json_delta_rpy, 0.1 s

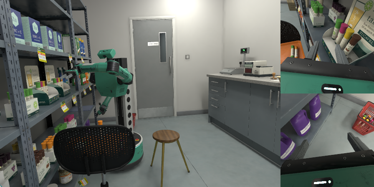R -68 -346 533, -43 -70 -57, -90 32 29, 110. L 668 58 1081, 92 21 -33, 22 -98 0, 46. Base. Camera 1530 1391 1170, -81 -56 -17, -56 83 -5

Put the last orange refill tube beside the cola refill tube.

{"left": {"position": {"x": -7.0, "y": 20.1, "z": -8.3}, "rotation": {"roll": 0.3, "pitch": -0.3, "yaw": 2.4}}}
